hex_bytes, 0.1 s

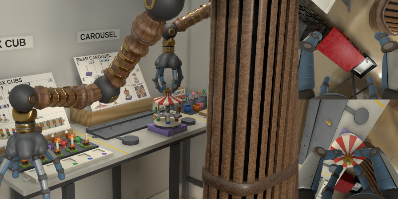R 95 465 1994, 0 100 0, 46 0 -89, 55, tips 0 -38 179, 37 0 179, 0 37 179, -37 0 179. L -372 587 1178, 0 100 0, 76 0 65, 195, tips 0 110 179, 110 0 179, 0 -110 179, -110 0 179. Base. Camera 1487, 0 25 97, 100 0 0

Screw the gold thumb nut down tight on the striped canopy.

7FB7FC7FD7FF8025ACB72800800800800800800800800800800800800800800800800800800000800800800800800800800800800800800800800800800
